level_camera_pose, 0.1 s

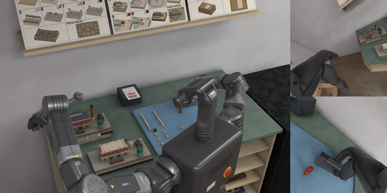R 275 1418 1847, 0 100 0, -36 0 93, 28, tips 15 26 125, 24 68 126, 6 68 125, -10 40 66, -21 39 60. L -334 953 1035, 0 100 0, 71 0 -71, 96, tips 15 12 123, 21 -106 124, 4 -106 125, -13 -107 122, -28 -104 102. Base. Camera 1454, 1 60 80, 100 -1 0
R569854712500600500464500593028t500500500i500500500m500500500r500500500l500500500 L417738509500600500571500429096t500500500i500500500m500500500r500500500l500500500 B500500500

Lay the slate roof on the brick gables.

R569854712500600500464500593021t500507500i500494500m500495500
